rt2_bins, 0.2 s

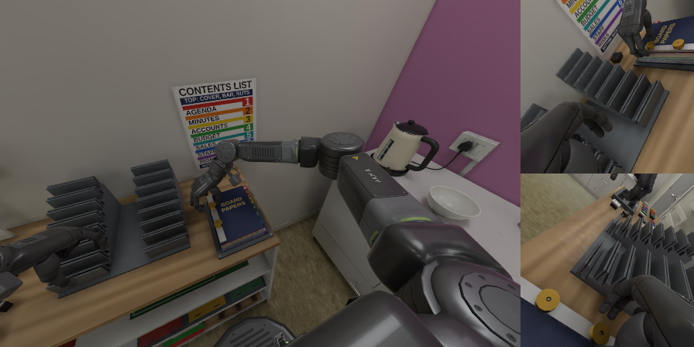R 496 -27 78, 1 0 -100, 0 100 0, 36, tips 11 19 124, 24 70 125, 6 70 125, -10 40 66, -22 39 59. L 380 258 161, -1 0 -100, -86 50 0, 62, tips 15 -8 124, 24 -85 125, 6 -85 125, -10 -41 66, -21 -39 60. Base. Camera 79 -33 577, 67 -31 -67, -41 -91 1

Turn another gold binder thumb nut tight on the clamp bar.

0 117 130 128 128 128 128 172 129 129 128 128 128 128 128 128 128 128 128 128 128 128 128 127 127 128 128 128 128 90 128 128 128 128 128 128 128 128 128 128 128 128 128 128 128 128 128 128
